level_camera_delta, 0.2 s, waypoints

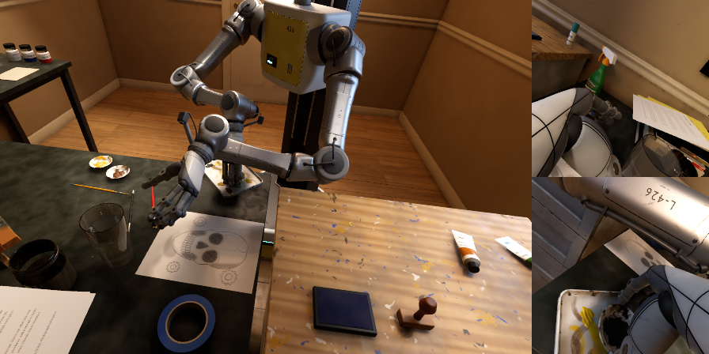R -52 585 710, 0 100 0, -1 0 -100, 62, tips 12 8 134, 25 84 136, 6 87 136, -11 83 131. L -223 446 441, -80 42 -43, -47 0 88, 104, tips 9 10 133, 25 -112 135, 6 -113 135, -11 -113 131. Camera 609, 5 63 77, 100 -8 0

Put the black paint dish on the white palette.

R500477500500500500514t499493500i500510500m500509500r500511500 L496487498500500500500t500500500i500500500m500500500
